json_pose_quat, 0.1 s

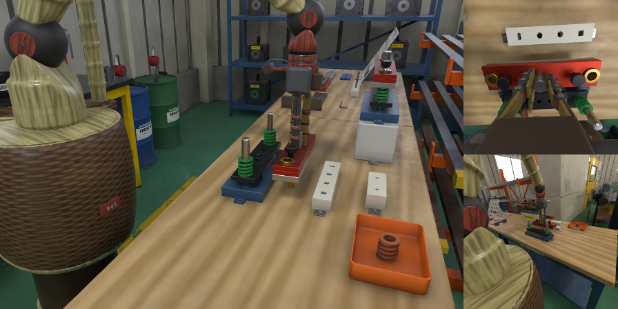R 552 310 112, -1 -1 -100, 19 -98 1, 23. Base. Camera 870 -489 430, -49 78 -39, 85 53 -1
{"arm": {"position": [0.552, 0.310, 0.112], "rotation": [0.006, 0.995, 0.095, -0.004], "gripper": 0.023}, "base": [0.000, 0.000, 0.000]}

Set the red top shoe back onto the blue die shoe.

{"arm": {"position": [0.554, 0.311, 0.151], "rotation": [0.004, 0.995, 0.096, 0.002], "gripper": 0.010}}
